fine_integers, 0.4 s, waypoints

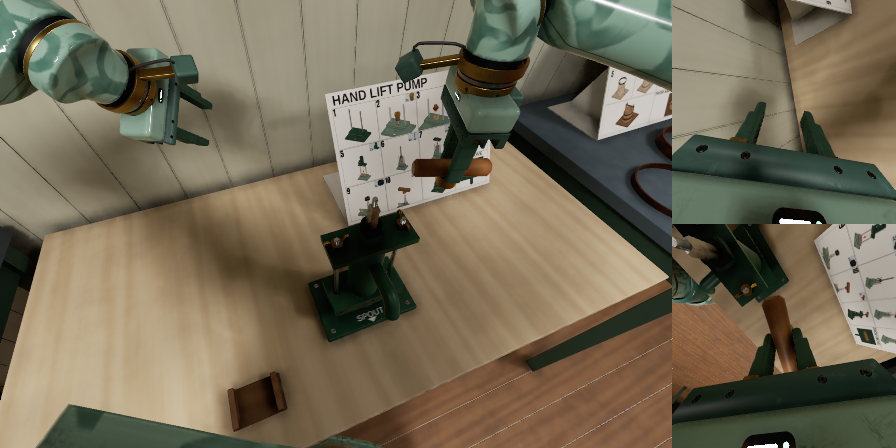R 500 -100 296, 0 -1 -100, 99 17 0, 25. L 543 300 300, 63 -14 -76, -77 -2 -63, 50. Base. Head 9 52. Camera 150 12 583, 61 10 -79, 16 -99 0
50024,-10037,29621,20267,23970,-117,2510,54252,29954,29965,-18396,18960,-8082,4988,0,0,0,1578,9076

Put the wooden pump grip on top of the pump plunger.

44476,-3238,35036,17850,25848,-197,0,54235,29959,29972,-18395,18962,-8086,4988,4,22,0,1572,9076
